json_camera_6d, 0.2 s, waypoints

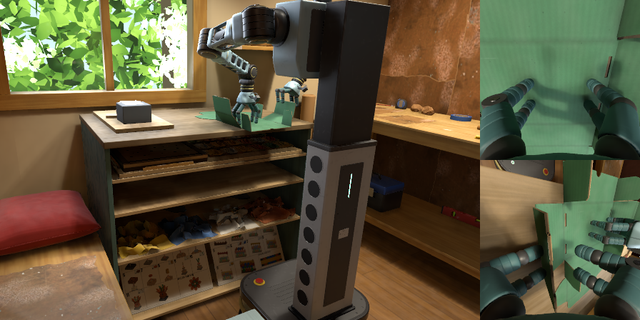R 207 -262 1759, -52 85 -6, -66 -45 -60, 37, tips 19 -27 111, 19 26 111, -19 26 111, -19 -27 111. L 26 -181 1659, -4 96 29, -83 13 -54, 76, tips 19 46 131, 19 -46 131, -19 -48 131, -19 46 131. Base. Camera 1180, 4 -96 -29
{"right": {"position": [0.207, -0.262, 1.759], "rotation": [0.540, 0.272, -0.797, -0.661, -0.448, -0.601], "gripper": 0.037, "thumb": [0.019, -0.027, 0.111], "index": [0.019, 0.026, 0.111], "middle": [-0.019, 0.026, 0.111], "ring": [-0.019, -0.027, 0.111]}, "left": {"position": [0.026, -0.181, 1.659], "rotation": [0.556, 0.261, -0.789, -0.831, 0.134, -0.540], "gripper": 0.076, "thumb": [0.019, 0.046, 0.131], "index": [0.019, -0.046, 0.131], "middle": [-0.019, -0.048, 0.131], "ring": [-0.019, 0.046, 0.131]}, "base": [0.000, 0.000, 0.000]}

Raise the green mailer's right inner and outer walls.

{"right": {"position": [0.158, -0.285, 1.718], "rotation": [0.554, 0.270, -0.788, -0.634, -0.476, -0.609], "gripper": 0.036, "thumb": [0.019, -0.027, 0.110], "index": [0.019, 0.027, 0.111], "middle": [-0.019, 0.026, 0.111], "ring": [-0.019, -0.030, 0.113]}, "left": {"position": [0.026, -0.171, 1.662], "rotation": [0.555, 0.261, -0.790, -0.831, 0.138, -0.539], "gripper": 0.076, "thumb": [0.019, 0.043, 0.131], "index": [0.019, -0.050, 0.132], "middle": [-0.019, -0.044, 0.132], "ring": [-0.019, 0.041, 0.132]}, "base": [0.000, 0.000, 0.000]}
